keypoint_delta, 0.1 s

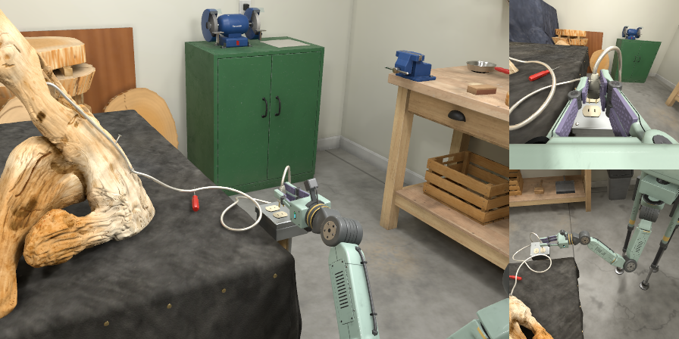R 93 577 1221, -46 5 89, 89 -5 46, 18. Camera 1447, 1 39 92, 100 -3 0

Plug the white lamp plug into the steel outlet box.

R498508500518499510486501493
